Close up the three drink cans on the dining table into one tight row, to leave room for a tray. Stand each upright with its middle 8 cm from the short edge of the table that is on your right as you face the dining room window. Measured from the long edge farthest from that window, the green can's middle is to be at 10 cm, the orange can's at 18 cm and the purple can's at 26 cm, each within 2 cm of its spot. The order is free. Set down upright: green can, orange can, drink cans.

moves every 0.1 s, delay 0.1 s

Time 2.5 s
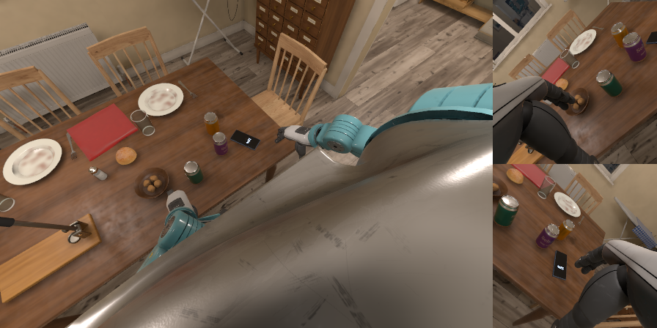C562 R534643338500600500440500580096t515488623i521606624m504606625e605577276 L458643287500600500560500420096t515512623i521394624m504394625e432606207

hold
R496502503t500505501i500495501m500495500 L494500502
R490506509500501501500 L485500505500501500500
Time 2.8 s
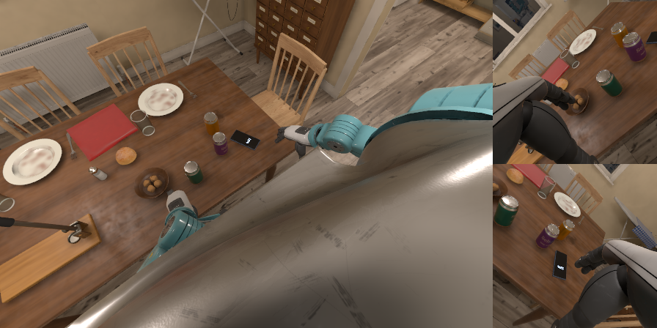C562 R534643338500600500440500580096t515488623i521605624m504606625e605577276 L457643287500600500560500420096t515512623i521394624m504394625e432606207

R482511516498503504500i500495501m500495500 L472500509500504500500
R476514521496505508500t500505501m500499500 L462500512500507500500
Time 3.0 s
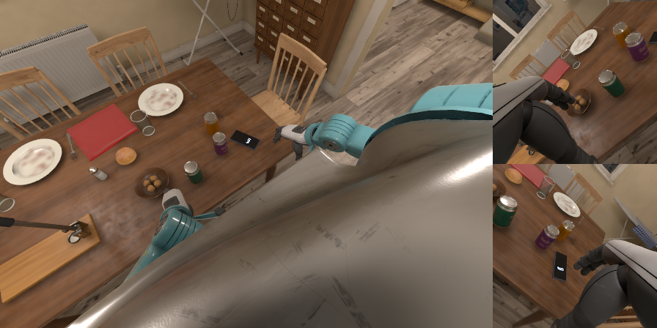C562 R531645340499600500441500581094t515493624i521601625m504602625e603579278 L453643289500600500559500419096t515512623i521394624m504394625e430606207

R472516524495507511500t500510502i500494501m500498500 L454500514500508500500
R470518526495509513500t500501500i500499500 L450500515500509500500
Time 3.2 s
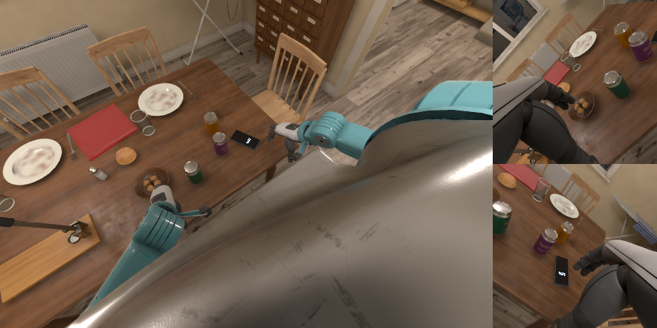C562 R525648345492600496444499583090t515495625i521599626m504601625e599583281 L445643292500600500554500416096t515512623i521394624m504394625e425604207

R470519527495510514500 L449500515500510500500e461482500
R469519527495510514500i500503499 L449500515500510500500
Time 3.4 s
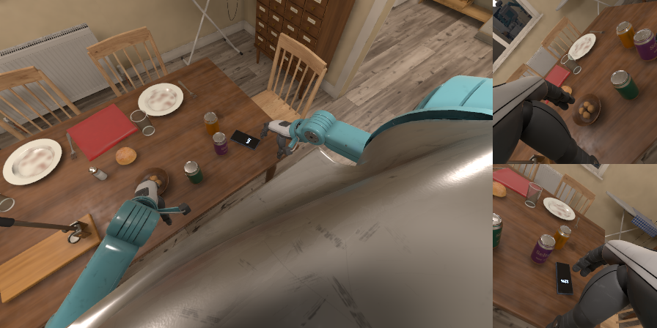C562 R518652350482598493450497587086t515498625i521597626m504600625e593588284 L434643295500600500548500412096t515512623i521394624m504394625e417601206

R469518526495509514500 L448499516500510500500
R470519526495509514500t500499500 L449499516501510499500
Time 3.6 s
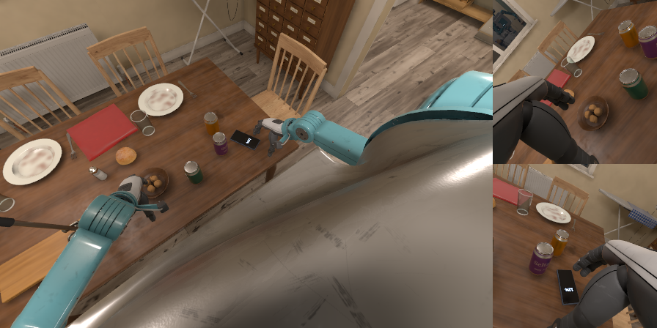C562 R511656356472595491457496590089t515495624i521599625m504600625e587593287 L423643298499600499542500409096t515512623i521394624m504394625e410597207

R471519526495510514500 L453499514501509499500
R470519526495510514500 L459500512500507500500
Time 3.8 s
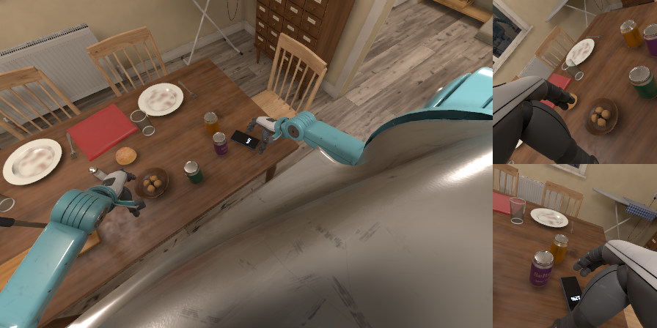C562 R505660362461592489464496593090t515495624i521599625m504600625e580596291 L412643302500600500535500406096t515512623i521394624m504394625e403593208

R469519526495510514500 L468500510500505500500
R470520526495509514500 L478500507
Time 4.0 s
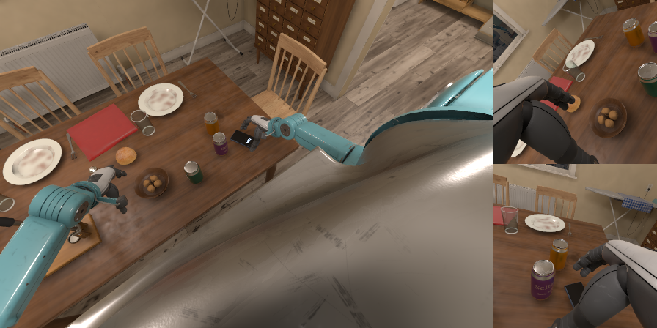C562 R498664367451587489471496596090t515494624i521599625m504600625e573598295 L404643304500600499530499405096t515512623i521394624m504394625e399590209

R473518523496508513500 L488500504
R478515521496508510500 L495500501
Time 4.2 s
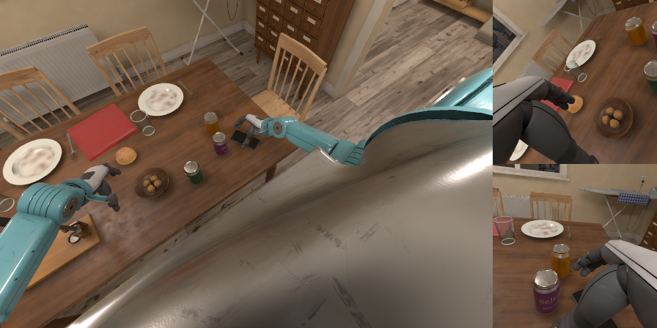C562 R491668372442581489477497597090t515494624i521599625m504600625e565599301 L400643305500600500529499404096t515512623i521394624m504394625e398588210

R484512517497507507500
R488509512498505506500
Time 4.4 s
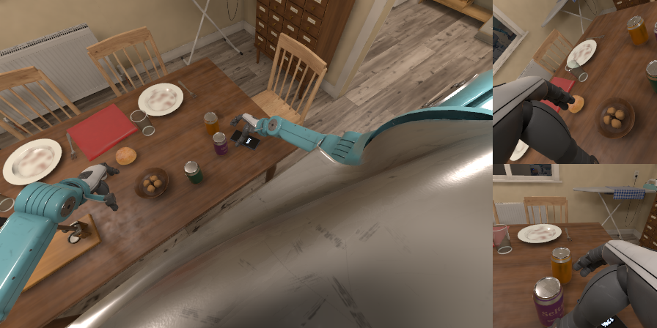C562 R486670377436576490483499598090t515494624i521599625m504600625e558598306 L399643305500600500529500404096t515512623i521394624m504394625e397587210

R492506506
R496503502500501501500
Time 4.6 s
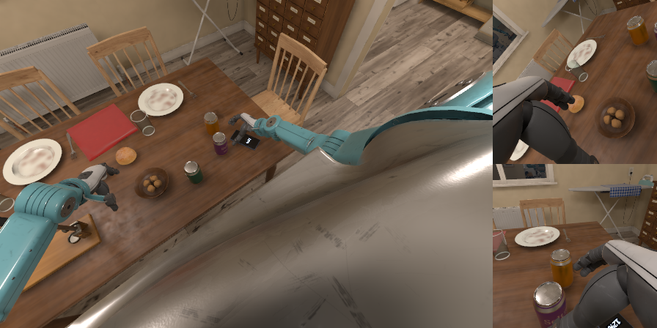C562 R484672379433573491486499599090t515494624i521599625m504600625e551598307 L400643305500600500529500404096t515512623i521394624m504394625e397587210

hold
hold
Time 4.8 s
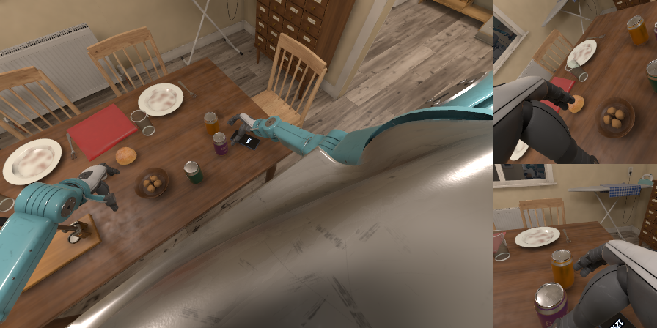C562 R483672379432573491486499599090t515494624i521599625m504600625e548598307 L400643305500600500529500404096t515512623i521394624m504394625e397587210

hold
R500499500
hold
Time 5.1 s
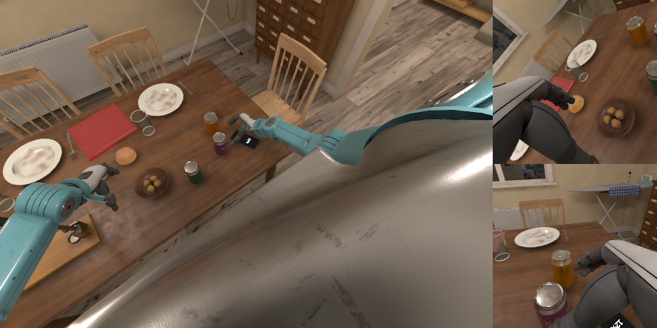C562 R483672379432573491486499599090t515494624i521599625m504600625e548598307 L400643305500600500529500404096t515512623i521394624m504394625e397587210

Re507503501 L500499500e497501500
Re511506502 Le496504500
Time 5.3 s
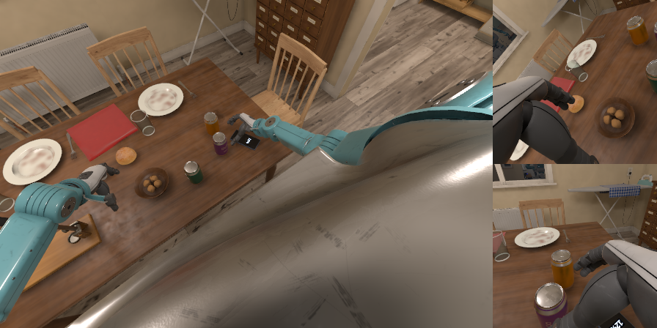C562 R483672379432573491486499599090t515494624i521599625m504600625e548598307 L400643305500600500529500404096t515512623i521394624m504394625e397587210

Re513507503 Le496506500
Re514506504 Le496507500
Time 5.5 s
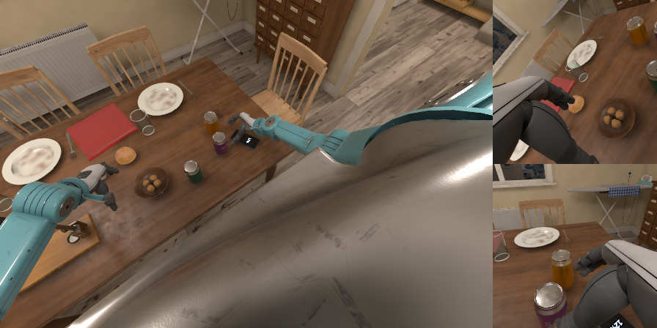C562 R483671379433573491486499599090t515494624i521599625m504600625e551598308 L400641305500600500529500404096t515512623i521394624m504394625e396587210

Re515507504 Le496508500
Re516509504 Le496510500
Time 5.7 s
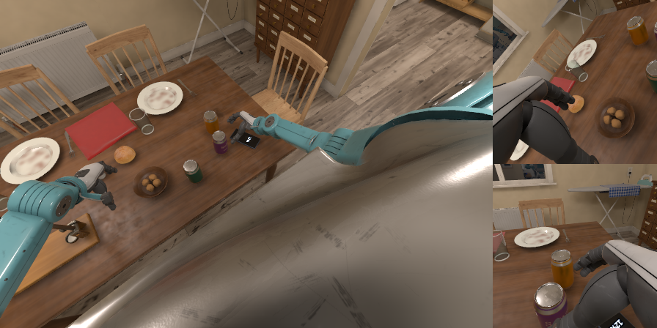C562 R483669379433573491486499599090t515494624i521599625m504600625e554597308 L400639305500600500529500404096t515512623i521394624m504394625e396586210

Re515512502 L500499501e495511501
Re512516498 Le494512501
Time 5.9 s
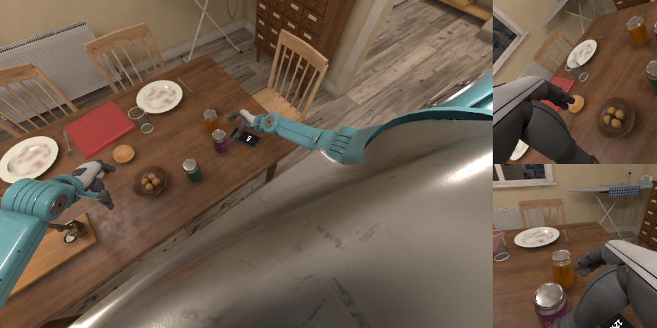C562 R483666379433573491486499599090t515494624i521599625m504600625e557596309 L400636305500600500529500404096t515512623i521394624m504394625e395585210

R499499500e510519494 Le494513501
Re509521493 Le494514501
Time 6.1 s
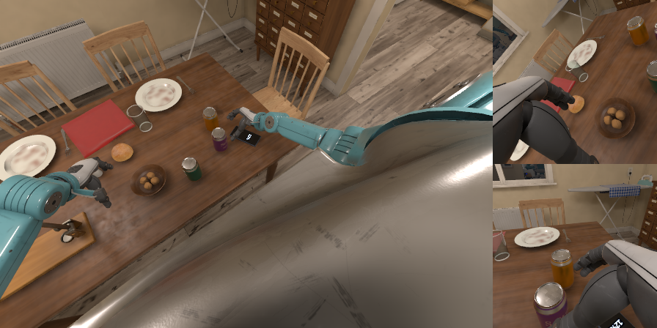C562 R484662379433573491486499599090t515494624i521599625m504600625e560596308 L400633305500600500529500404096t515512623i521394624m504394625e394584210

R500499500e508523493 Le494515501
Re508523494 Le494515502
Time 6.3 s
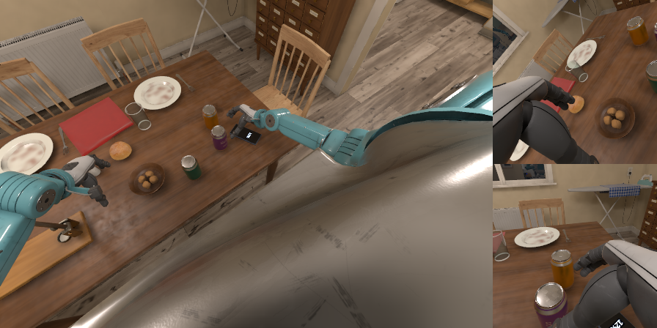C562 R484658378433573491486499599090t515494624i521599625m504600625e562597307 L400629305500600500529500404096t515512623i521394624m504394625e393583210

Re507522495 Le494515503
Re507521497 Le494515503
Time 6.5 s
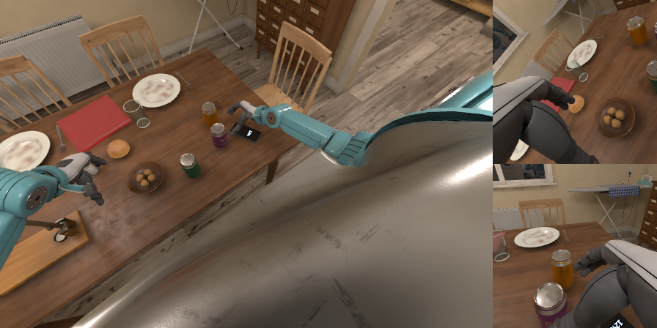C562 R484653378433573491486499599090t515494624i521599625m504600625e564597305 L400624304500600500529500404096t515512623i521394624m504394625e392582210

Re506521498 Le494515503
Re506521498 Le493515504
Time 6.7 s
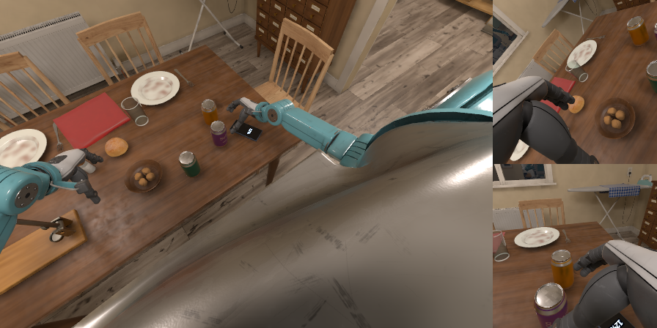C562 R484649378433573491486499599090t515494624i521599625m504600625e565597304 L401620304500600500529500404096t515512623i521394624m504394625e391581210

Re506521499 Le493515504
R500500500e505521500 Le494515505
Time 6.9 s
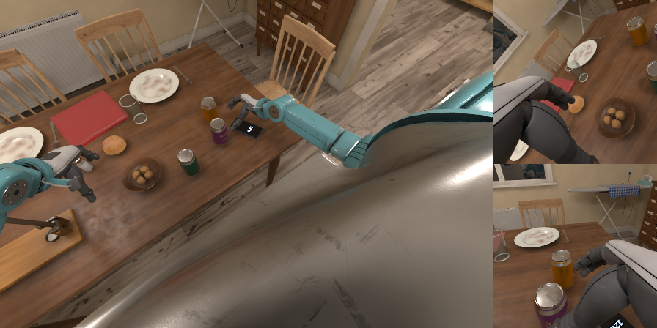C562 R485644377433573491486499599090t515494624i521599625m504600625e567597303 L401615303500600500529500404096t515512623i521394624m504394625e390579210

Re505520500 Le494515505
Re505519501 Le494515506
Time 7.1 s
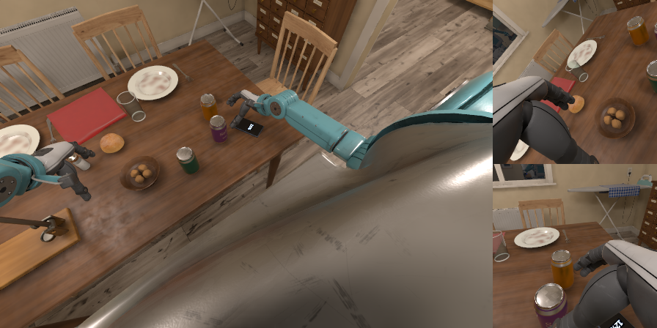C562 R485640376433573491486499599090t515494624i521599625m504600625e569597302 L402610303500600500529500404096t515512623i521394624m504394625e389578211

Re505519502 Le494515506
Re505519503 Le494515507
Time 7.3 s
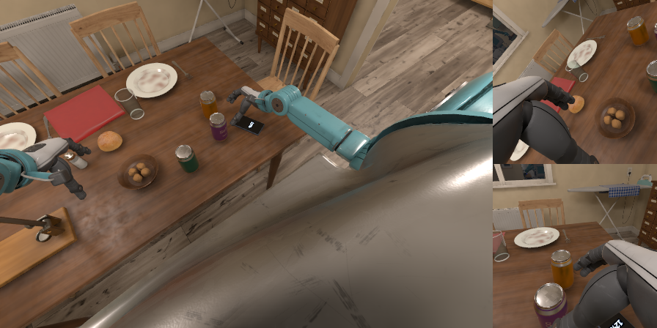C562 R486635376433573491486499599090t515494624i521599625m504600625e570596301 L402606302500600500529500404096t515512623i521394624m504394625e389577211

Re504519503 Le494515507
Re504518504 L500500500e494514507
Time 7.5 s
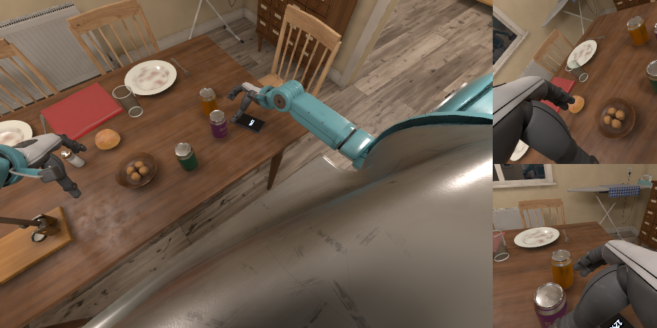C562 R486631375433573491486499599090t515494624i521599625m504600625e572596301 L403601301500600500529500404096t515512623i521394624m504394625e388575212

Re504518504 Le494514507
Re504518505 Le494514508
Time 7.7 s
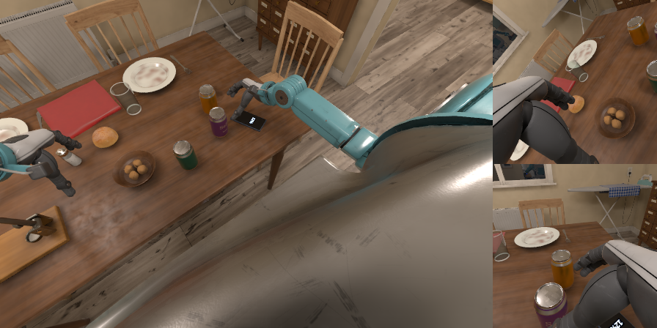C562 R487626374433573491486499599090t515494624i521599625m504600625e573595301 L403597301500600500529500404096t515512623i521394624m504394625e387574213

Re503516505 Le495513508
R500500500e502513504 Le496510507
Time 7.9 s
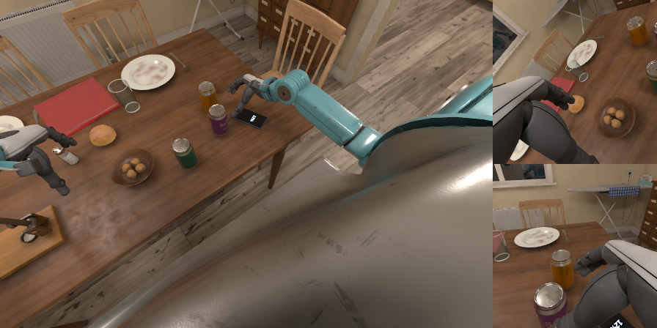C562 R488622373433573491486499599090t515494624i521599625m504600625e574595301 L404592300500600500529500404096t515512623i521394624m504394625e387572213

R500501500e502510503 Le497507505
Re501508503 L500501500e497506504
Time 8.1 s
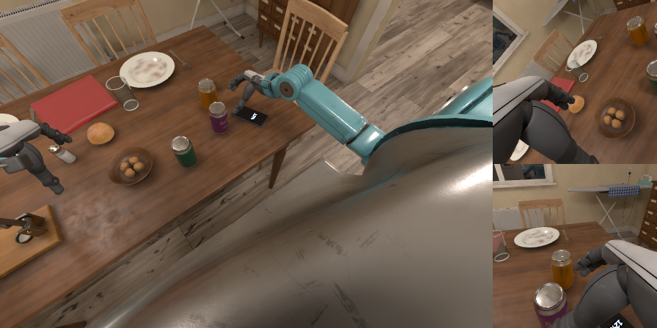C562 R488618372433573491486499599090t515494624i521599625m504600625e575594301 L405589299500600500529500404096t515512623i521394624m504394625e386571214

Le498505503
L500501500
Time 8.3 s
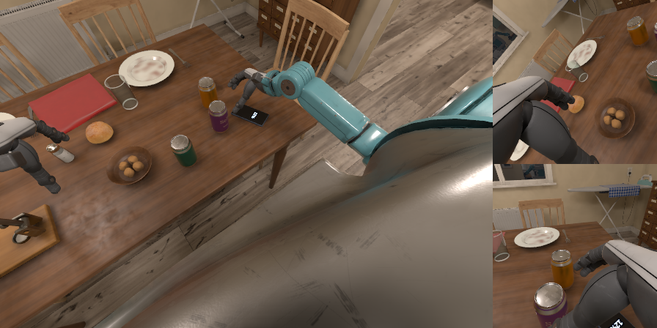C562 R488616372433573491486499599090t515494624i521599625m504600625e576594301 L405587298500600500529500404096t515512623i521394624m504394625e386570215

Re501503501 Le499503501
hold
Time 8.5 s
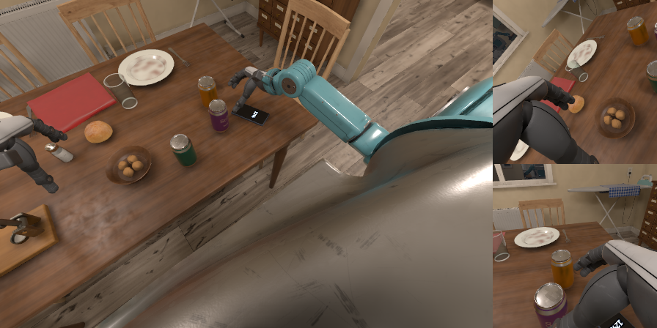C562 R489615372433573491486499599090t515494624i521599625m504600625e576593301 L405586298500600500529500404096t515512623i521394624m504394625e386570215

hold
hold
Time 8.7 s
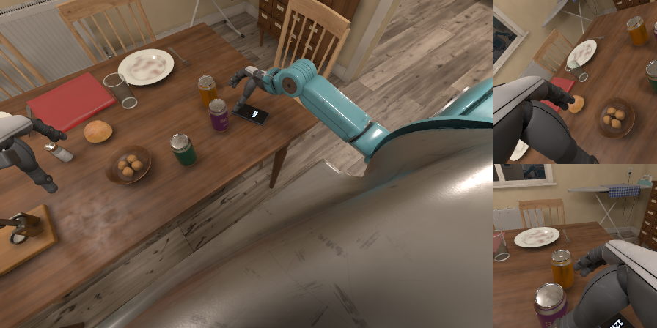C562 R489614372432573491486499599090t515494624i521599625m504600625e577593302 L405585298500600500529500404096t515512623i521394624m504394625e386570215

hold
R494505504499501502500
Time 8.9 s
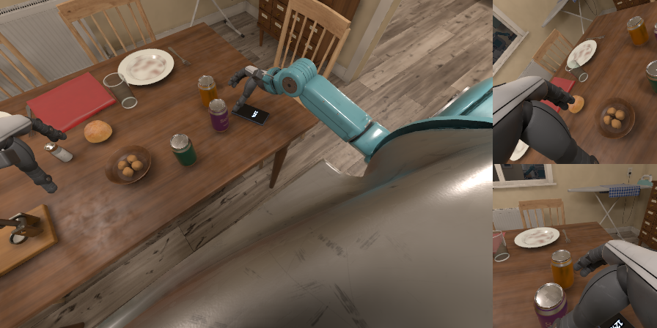C562 R489614372432573491486499599090t515494624i521599625m504600625e577593302 L405585298500600500529500404096t515512623i521394624m504394625e386570215

R488509509498501503500
R486510511499501503500
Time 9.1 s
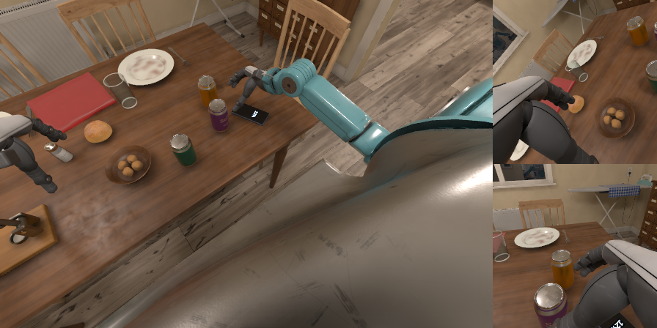C562 R488615372432572491487499599090t515494624i521599625m504600625e575594302 L405585298500600500529500404096t515512623i521394624m504394625e386570215

R488507510
R493504505
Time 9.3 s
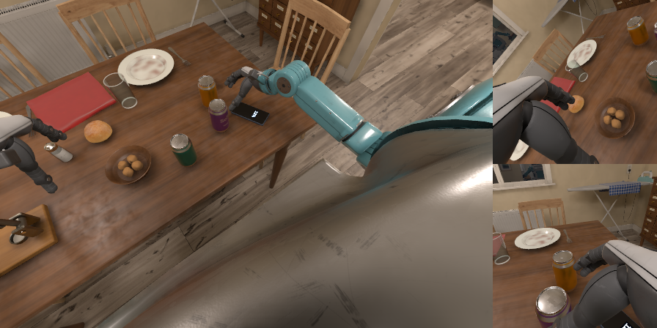C562 R485617375430571491487500599090t515494624i521599625m504600625e572595303 L405585298500600500529500404096t515512623i521394624m504394625e386570215

hold
hold
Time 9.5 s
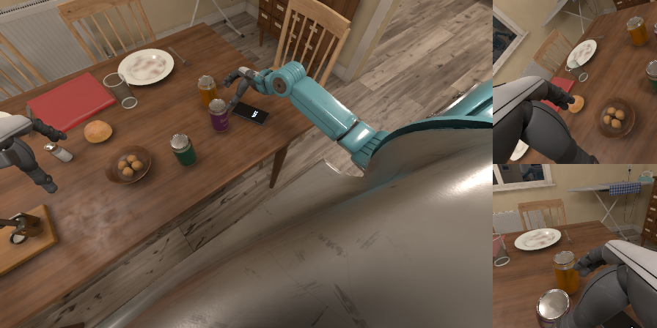C562 R483618376430571491487500599090t515494624i521599625m504600625e570595304 L405585298500600500529500404096t515512623i521394624m504394625e386570215

hold
R497508500t500502500i500498500m500499500
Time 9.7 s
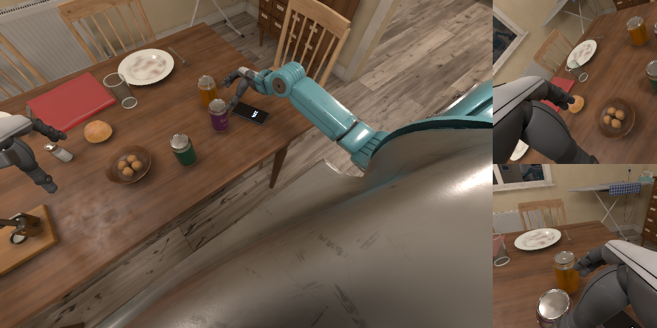C562 R483618376430571491488500599090t515494624i521599625m504600625e570595304 L405585298500600500529500404096t515512623i521394624m504394625e386570215

R493517500t500508501i500493501m500497500
R490526499500501500500t500502500i500497500m500499500
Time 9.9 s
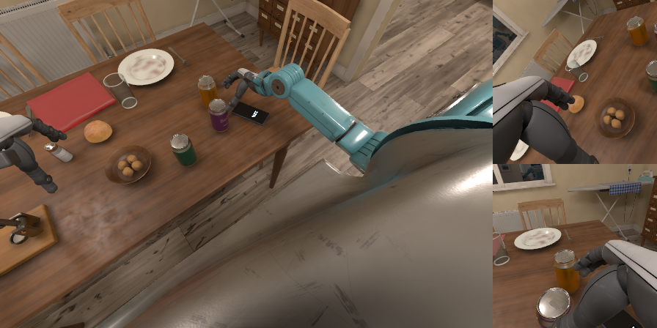C562 R482620376430571491488500599088t515496625i521598625m504599625e570595304 L405585298500600500529500404096t515512623i521394624m504394625e386570215

R488530499t500499500i500501500m500499500
R488529498i500503500
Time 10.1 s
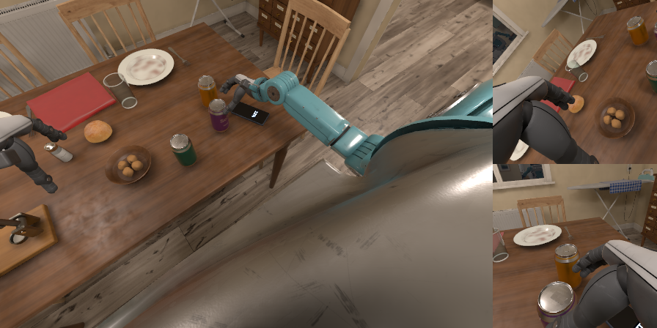C562 R480626376430570492488500599083t515499625i521595626m504598625e567597303 L405585298500600500529500404096t515512623i521394624m504394625e386570215

R489525499
R492519499
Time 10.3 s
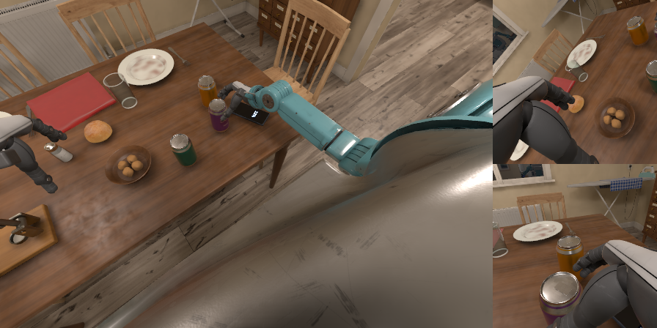C562 R477632376430570492488500599086t515496625i521598625m504598625e564598302 L405585298500600500529500404096t515512623i521394624m504394625e386570215

R495513500
R498507500
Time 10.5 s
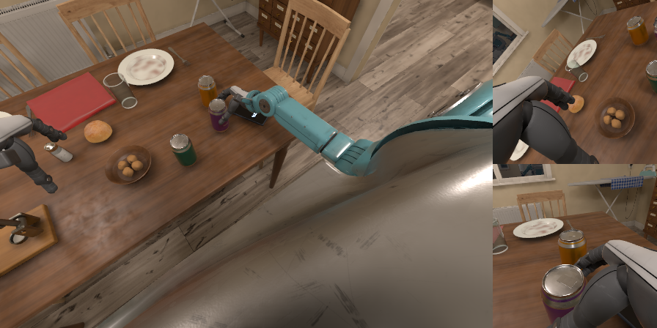C562 R476636375430570492488500599087t515496625i521598626m504598625e562599301 L405585298500600500529500404096t515512623i521394624m504394625e386570215

hold
hold
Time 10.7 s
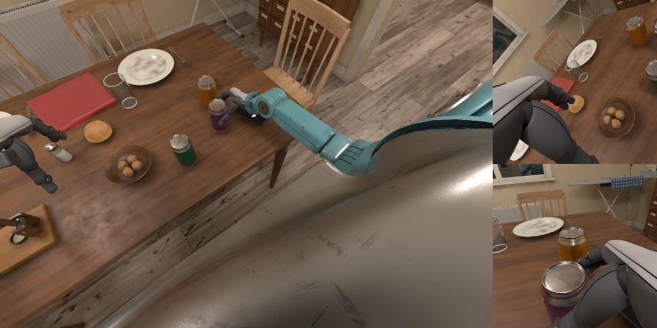C562 R475637375430571492488500599087t515496625i521598626m504598625e561599301 L405585298500600500529500404096t515512623i521394624m504394625e386570215

hold
R500500500t500504500i500495500m500494500
Rt500510500i500490500m500489500
Rt500510500i500489500m500488500
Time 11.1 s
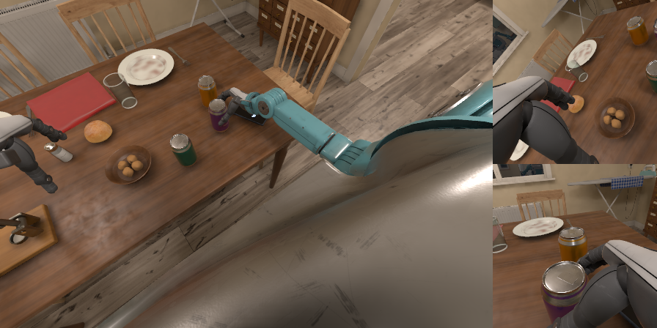C562 R475637375430571492488500599084t515497625i521596626m504596625e561599301 L405585298500600500529500404096t515512623i521394624m504394625e386570215

Rt500509500i500490500m500488500
Rt500509500i500489500m500488500
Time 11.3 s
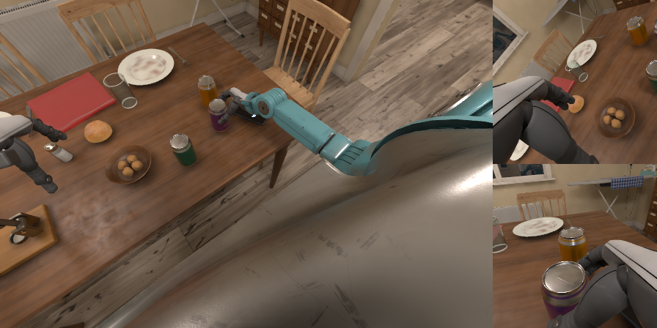C562 R475637375430571492488500599069t515504625i521588626m504588625e561599301 L405585298500600500529500404096t515512623i521394624m504394625e386570215

Rt500505500i500491500m500495500
Rt500502500i500501500m500501500
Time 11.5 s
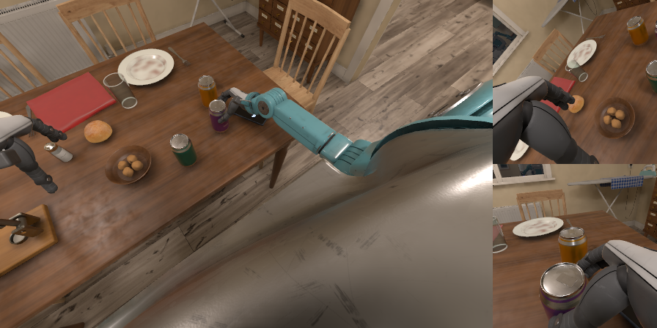C562 R475637375430571492488500599062t515507625i521584626m504582626e561599301 L405585298500600500529500404096t515512623i521394624m504394625e386570215

Rt500507500i500500499
Rt500511499i500498499m500499499
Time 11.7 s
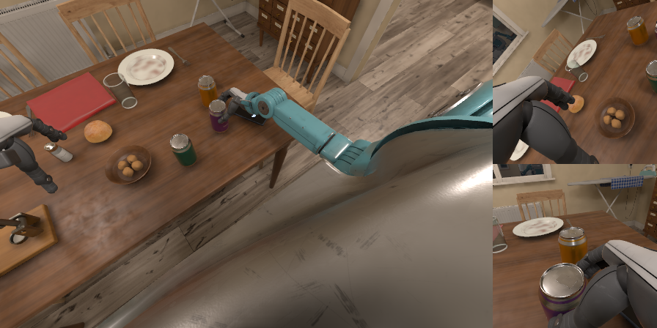C562 R475637375430571492488500599062t515506625i521584626m504583626e561599301 L405585298500600500529500404096t515512623i521394624m504394625e386570215

Rt500509500i500495500
Rt500510499i500492500m500494499
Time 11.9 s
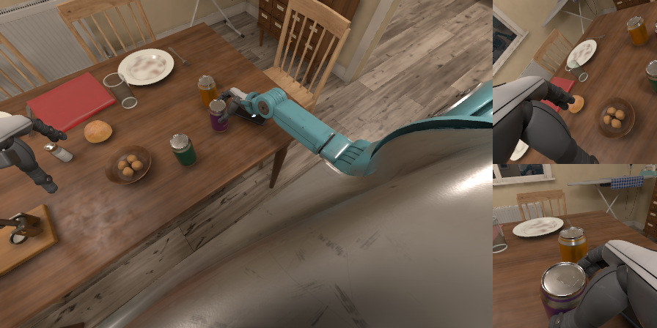C562 R475637375430571492488500599061t515508625i521585625m504584625e561599301 L405585298500600500529500404096t515512623i521394624m504394625e386570215

Ri500491500
hold
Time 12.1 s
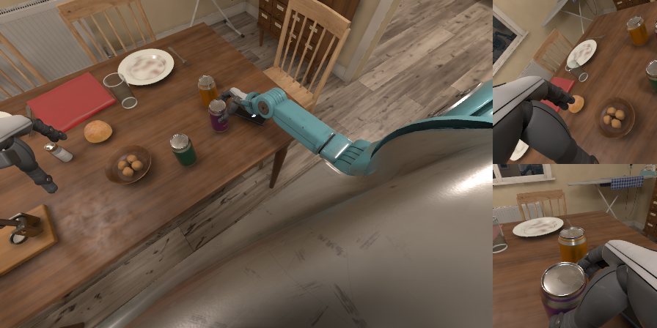C562 R475637375430571492488500599060t515508624i521584625m504583625e561599301 L405585298500600500529500404096t515512623i521394624m504394625e386570215

Rt501511500
hold
R500495500
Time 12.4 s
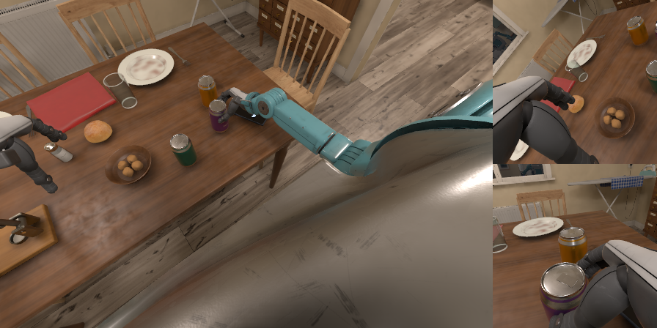C562 R475637375430571492488500599060t515508624i522583626m504582625e561599301 L405585298500600500529500404096t515512623i521394624m504394625e386570215

R500485500
R504475505500502500500
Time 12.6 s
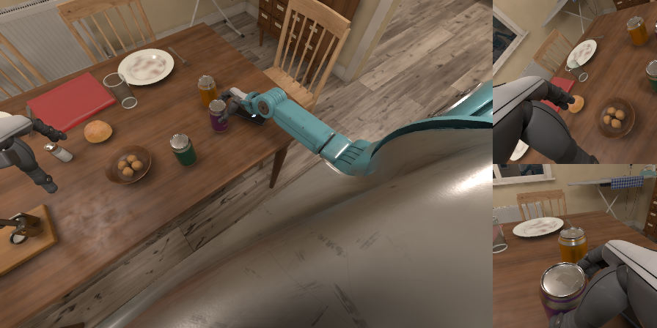C562 R475636375430571492488500599060t515508624i522583626m504582625e561599301 L405585298500600500529500404096t515512623i521394624m504394625e386570215

R512468513500505500500
R520469522500509500500
